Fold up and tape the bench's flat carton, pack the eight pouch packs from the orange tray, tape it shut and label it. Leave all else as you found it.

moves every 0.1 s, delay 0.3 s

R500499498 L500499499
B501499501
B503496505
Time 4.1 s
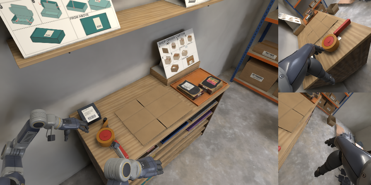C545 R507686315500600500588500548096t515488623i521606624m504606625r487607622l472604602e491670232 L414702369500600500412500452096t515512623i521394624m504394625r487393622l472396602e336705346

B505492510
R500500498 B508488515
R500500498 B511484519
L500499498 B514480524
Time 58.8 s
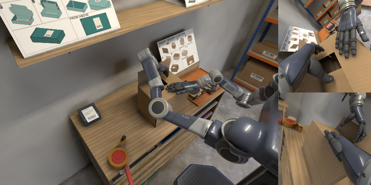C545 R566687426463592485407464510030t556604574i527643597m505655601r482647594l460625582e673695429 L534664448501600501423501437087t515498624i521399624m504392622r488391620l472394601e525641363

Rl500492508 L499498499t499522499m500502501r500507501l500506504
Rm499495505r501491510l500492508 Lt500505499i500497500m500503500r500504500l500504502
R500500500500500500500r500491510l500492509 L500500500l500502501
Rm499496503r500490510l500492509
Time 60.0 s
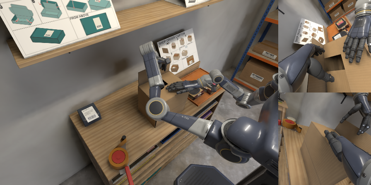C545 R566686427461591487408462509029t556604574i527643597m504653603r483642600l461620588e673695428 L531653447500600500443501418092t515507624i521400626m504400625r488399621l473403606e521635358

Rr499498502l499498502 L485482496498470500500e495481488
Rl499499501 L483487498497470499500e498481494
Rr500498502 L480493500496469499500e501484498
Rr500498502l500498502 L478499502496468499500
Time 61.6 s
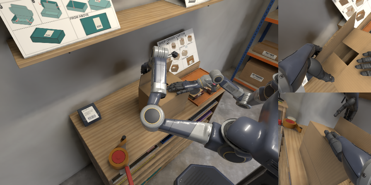C545 R566686426461591487408462509029t556604574i527643597m505653602r483645598l460622586e673695428 L521654434505600493537492408094t515507624i520397625m504400625r488399621l473401605e513630342

Rr499500500 L509515489498500499500i502505501e498506493
Rr500501499 L506517492498501499500i501503501e499507495
L504519495499501500500e499511495
Rr501501499l501500500 L503521497501500501500e499513494
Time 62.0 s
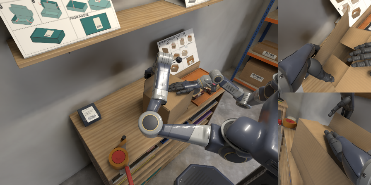C545 R566687426462591486408463509029t556604574i527644596m505653602r482643599l460622586e673695428 L525658429506599492537490408092t515507624i521400625m504400625r488399621l473401605e512633338

Ri498499502 L501520499503500502500i500504501e499513493
L500517501504501503500
Ri499497503 L499514502505501504500i499501500
L499516501504500504500
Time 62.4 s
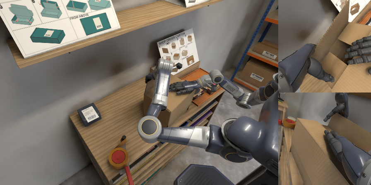C545 R566687426462591486408463509030t556604574i528645595m505653602r482645598l460622586e673695428 L526667428506600493537491408092t515507624i522400626m504400625r488399621l473401605e512637335

Rl499500500 L499516501501500503500i499499500
Ri500497504 L498516500i500498500
R502495500498502497500
R504488500496504493500 L499516499
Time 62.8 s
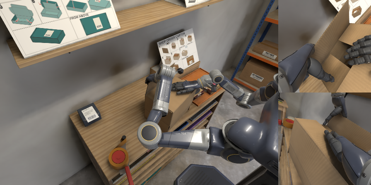C545 R566686426462592486407463510030t556604574i526644595m505653602r482645598l460622585e672695428 L525669429500600503537503407091t515507624i521402626m504400625r488399621l473401605e511641332

R495490502500510493500i501496504 Li500499499
R480497506505518496500
R469502509509523499500i500497504
R465504510512525500500i500498503
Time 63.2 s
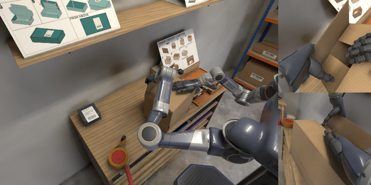C545 R567683426467593485406469515030t556604574i526644596m505653602r483645598l460622585e671692432 L525669429499600504537504407092t515507624i521401626m504400625r488399621l473401605e511642331

R468506508512522501500i500499502l501501500
R475510506509516501500i500501499
R485516504505509500500t499500501i500502497e488500496 Li501504502
R493520502i500500499l500501499e500504496 Li501505502
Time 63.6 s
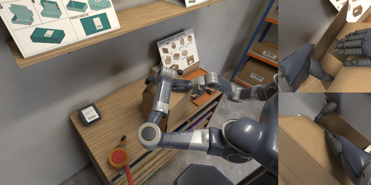C545 R554684431468594509415467542028t556604574i527641600m505653602r483645598l460622585e657689435 L525670429499600503537503407094t515507624i520396624m504400625r488399621l473401605e511642331

R497519501i499500500l499501498 Li502508503
R499515500t501498503i500503496 Lt502506499i502511503
Lt503508499i502512504
Rt501497505l500501499 Lt503509499i503514504m501501501
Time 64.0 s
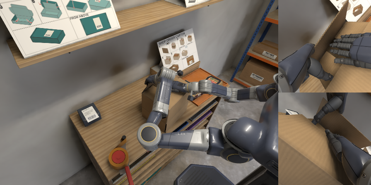C545 R548688433466592518422461549025t555606570i527639602m505653602r483645598l460624585e652689433 L525671429498600504537504407091t513501625i520393623m504398625r488399621l473401605e511643331

Lt503509498i503515504
R498512501501501496500t501496506 L499505501494501497500t503510498i503516504m501502501
R495511503501503496500l500501498 L497505504494503497500t504510497i503516503
R494511504500504495500t501495507 L496505507494504497500t503510497i503517503
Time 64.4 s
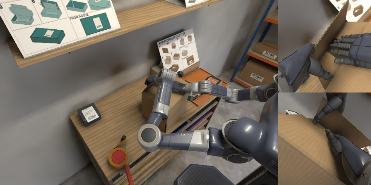C545 R548688433465592518422461549025t555606571i526640601m505653602r483645598l460623585e652690433 L525671429497600505537506407092t514503626i520394624m504399625r488399621l472401605e511643330

R493511505501505495500t502495507 L496505508494505497500t502510497i503517503
R492511506501506495500t501495507l500501499 L495504510494507497500i503517504m499499500
R489512507500507495500t500496507 L493504514494509497500
R488513509501509495500 L492504517494510498500t497508498i504516503
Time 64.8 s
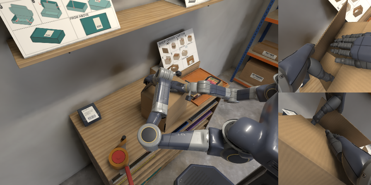C545 R546688434466592519424461552026t554605572i526640601m505653602r483645598l460622586e650689433 L522672432497600505534506406093t517506624i520397624m505400626r488399621l472400605e512644331

R488515510501509494500t501496506l499501498 L492505519494511498500t494505499e504492521
R490517509500507494500t502495506 L494505514494509498500t492502499i505512502m500500499e503492516
R494518506t502496505 Lt490498501i506510502e502495510
Rt501497504l500501499 L501504503t488494502i506508502
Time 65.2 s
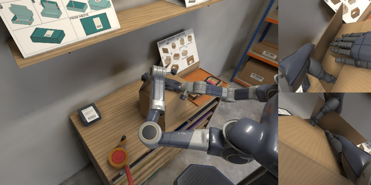C545 R542687437467592524431460560028t555604575i526640601m505653602r483645598l460623585e644687433 L518671437499600505524505403096t523514623i519403626m504399626r488399621l472400605e512644335

Lt487492502
Rt500499501 Lt498494502i502501500
Rt499500500m500503497l500502497 Lt502496501i502499499
Rt500500499 Li502498499
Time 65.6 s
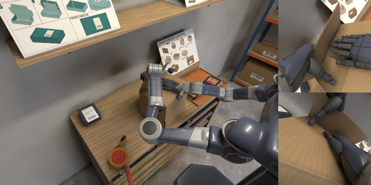C545 R541689439470592524433462563030t556601579i526640601m505651604r483645597l460623586e642686433 L517672440500600502520502402093t513512623i523409628m504400625r488399621l472400605e513643338

Rt501500499m499503496 Lt502499500i501497499
R500508500t500501499m499503497l500501498 L499499501500498501500i501497500
R503507498t503499500m498503496 L494489501502490503500i500497500
R506507496t501500500m498503495l500501498 L488480500504483504500i497496499
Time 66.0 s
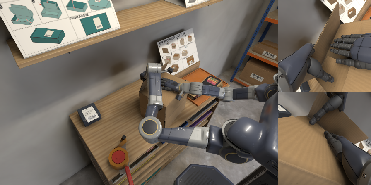C545 R541689439471592525433462563028t554602577i526640601m505652604r483645597l460623586e641686433 L517672440501600501519501402089t514507624i524406626m504400625r488399621l472400605e513642339

R508505495t502500499l500500499 L486476499505481505500
R508504493t502500499m499502498 L486475499505481505500i497498499
R508503493m500503497r499498502 L487475500505481504500
R511500493500496498500m500502498l499501498 L490480500504483503500
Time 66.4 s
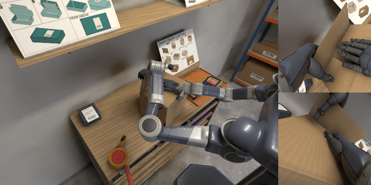C545 R542690438472593525432462563029t555603576i526640601m504654600r483646596l461623586e642687432 L513667440497600504536505407092t515507624i523401626m504400625r488399621l472400605e513639338

R518494491499488498500t502499500m501500500l499501497e520503505 L495489500502491502500
R524488488499481499500m501500500l499501497e530504507 L499497500
R527486487500478500500t501500500m501498502l500500499e533504506
R525485490501478502500m500498502l501500500e534504504
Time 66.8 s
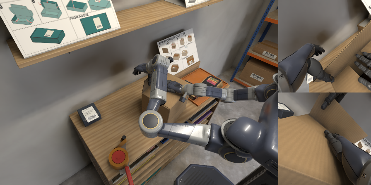C545 R546689435472593524429463560029t556604575i526641601m503655599r482645597l460622587e644688432 L507658440490599509558513420093t515507624i521400625m504400625r488399621l472400605e513634340

R523486495504480505500r500501499l501500500e538506499
R520487500506481509500t501499500i500499500l500503496e541507494 Lt500498501
R519487502507482510500t499500500i500502497l499503496
R517487503509484511500
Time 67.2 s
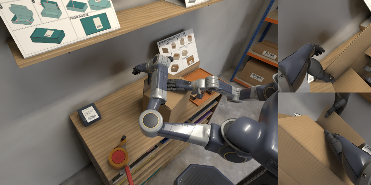C545 R556683430464592515415461535028t557604574i526641600m504654601r482644598l461620589e657690434 L507657440489599509558514420093t515508624i521400625m504400625r488399621l472400605e513633340

R513485504512486511500t499501500
R508484504514489510500i501503495
R504483503516492509500i501504495
R502484502515494508500i501503496 L500500502
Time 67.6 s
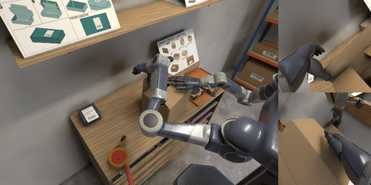C545 R564675432444581516418443503028t556603574i526641600m504653601r482645597l461620589e678692431 L507657440489599509558514420092t515506625i521400625m504400625r488399621l472400605e513633340

R501491501509497504500 L498499507500503500500t500500499e502498505
Ri500503496 L496499512500505501500e502499506
L495499513501505501500e503500508
R501500499 L495500513501505501500t500501500
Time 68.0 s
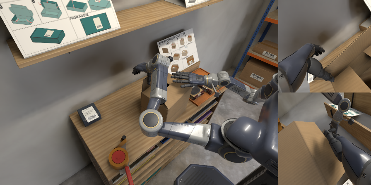C545 R564669433434571525425436484028t556604574i527641600m504653601r482645597l461620589e684690432 L507657442490599509556514419091t515506625i521400625m504400625r488399621l472400605e513633341

Ri500502497 L495499514501505501500
L495498514501505501500
L496499513501506501500
Ri501503496 L496499513501506501500
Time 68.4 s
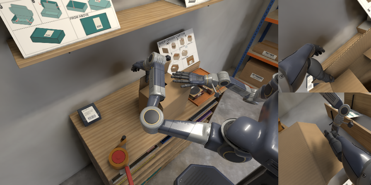C545 R564669433434571525425436484029t556604574i526643598m504653601r482645597l461620589e684690432 L504657447489599511550515415092t515507624i521400625m504400625r488399621l472400605e514633343

L495499513501505501500
L496499511501504500500
Ri500502498 L499499506
L500499501
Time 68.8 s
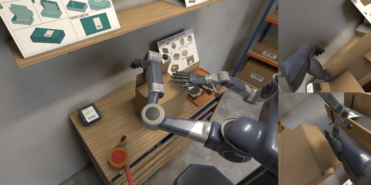C545 R564669433434571525425436484029t556604574i527642599m504653601r482645597l461620589e684690432 L502657454489599513542516411092t515507624i521400625m504400625r488399621l472400605e516633349

Ri500502497
Ri500502497
Ri500500499
Ri500499501
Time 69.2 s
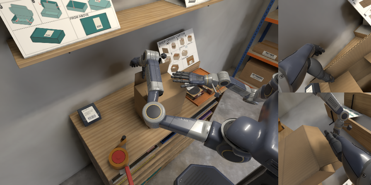C545 R564669433434571525425436484029t556604574i527644597m504653601r482645597l461620589e684690432 L501657456489599513540516410092t515507624i521400625m504400625r488399621l472400605e517634350

L501499498
hold
hold
R493503494500503500500
R486507490500507500500
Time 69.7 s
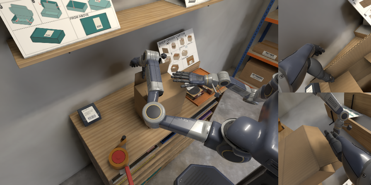C545 R564669433434571525425436484029t556604574i527644596m504653601r482645597l461620589e684690432 L501657456489599513541517410092t515507624i521400625m504400625r488399621l472400605e517634350

R483508487500509500500
R484509489501508501500 L500499498
R486512498504506503500 L502498495499501499500
R489516507507503504500 L505497492497503498500
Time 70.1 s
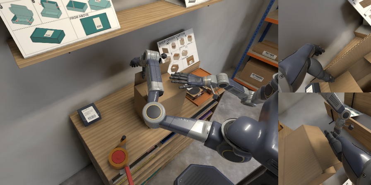C545 R561671431435571528424436488029t556604574i527644597m504653601r482645597l461620589e678694428 L501657456489599513541517410092t515507624i521400625m504400625r488399621l472400605e517634350

R494520508507501504500 L507497490496503497500
R498522504 L508497489495503497500
R503521497499500499500e508505488 L508496488495503497500e500493499
R506519490493500496500l500502497e506503492 L507496488495504496500
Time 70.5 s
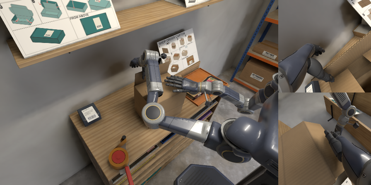C545 R554676431436567538425434491029t556604574i527644597m504653601r482645597l461620589e673700419 L502656454491599512539514409092t515507624i521400625m504400625r488399621l472400605e516633349

R509514487487500492500l500502497 L507497488494504496500
R509510486482500489500l500502497 L507496488494503497500
R508505487478500487500l500502497 L507496488495503497500
R507501488476501485500m500499501r501499501l500501497 L507497488495503496500
